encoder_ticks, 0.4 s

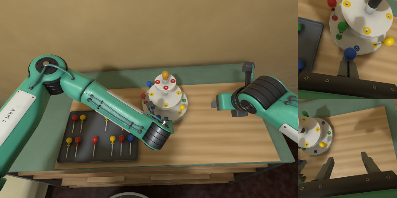R joints 121 57 -119 113 88 -60 36, 612 -278 244, 41 14 -90, 33 -94 0, 70. L joints 94 5 -109 106 58 -87 128, 542 -56 96, 55 13 -83, 34 -94 8, 3. Torso joints 612. Base. Camera 246 -153 763, 51 22 -83, 31 -95 -7
3423,2699,694,3334,3054,1366,2461,70,3117,2103,804,3254,2703,1059,3510,3,612,0,0,2048

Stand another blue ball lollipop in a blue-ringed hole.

3420,2699,693,3337,3051,1369,2464,70,3110,2056,763,3156,2630,1076,3489,0,614,0,0,2048
